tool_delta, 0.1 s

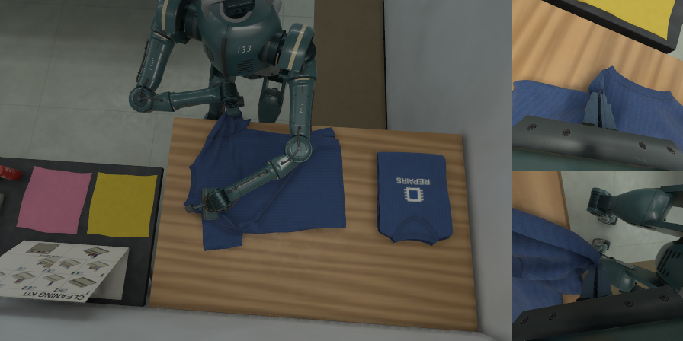R -101 1211 537, 3 99 13, -10 -13 99, 3. L -221 1185 120, -44 90 -3, -8 -1 100, 3. Base. Camera 2018, -1 98 22, 100 1 0

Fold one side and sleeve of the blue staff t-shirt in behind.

R500500500500500500498 L492508514498498505499 B500500500
